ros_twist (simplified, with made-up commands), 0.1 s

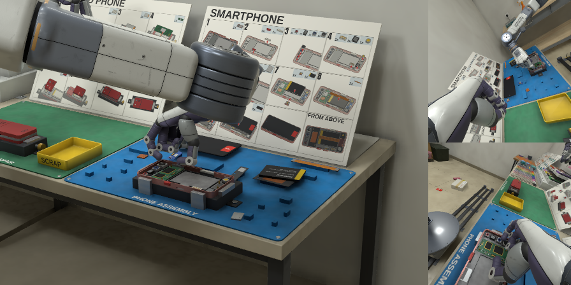R 487 -320 41, -29 8 -95, 26 97 0, 22, tips 17 21 106, 17 73 107, 7 43 73, -9 40 63, -22 40 57. L 664 -38 227, -5 -20 -98, -3 98 -20, 0, tips 14 -39 123, 22 -48 125, 4 -49 124, -12 -51 122, -28 -53 110. Base. Camera -652 -806 561, 88 31 -36, 32 -95 -1

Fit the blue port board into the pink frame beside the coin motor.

right_twist: {linear: {x: 0.067, y: 0.026, z: 0.036}, angular: {x: -0.11, y: -0.31, z: -0.09}}
right_gripper: {position: 0.014}
right_thumb: {thumb_x: 0.000, thumb_y: 0.000, thumb_z: 0.000}
right_index: {index_x: 0.000, index_y: 0.000, index_z: 0.000}
right_middle: {middle_x: 0.000, middle_y: 0.000, middle_z: 0.000}
right_ring: {ring_x: 0.000, ring_y: 0.000, ring_z: 0.000}
right_little: {little_x: 0.000, little_y: 0.000, little_z: 0.000}
left_twist: {linear: {x: 0.000, y: 0.000, z: 0.000}, angular: {x: 0.00, y: 0.00, z: 0.00}}
left_gripper: {position: 0.000}
left_thumb: {thumb_x: 0.000, thumb_y: 0.000, thumb_z: 0.000}
left_index: {index_x: 0.000, index_y: 0.000, index_z: 0.000}
left_middle: {middle_x: 0.000, middle_y: 0.000, middle_z: 0.000}
left_ring: {ring_x: 0.000, ring_y: 0.000, ring_z: 0.000}
left_little: {little_x: 0.000, little_y: 0.000, little_z: 0.000}
cmd_vel: {linear: {x: 0.000, y: 0.000}, angular: {z: 0.00}}
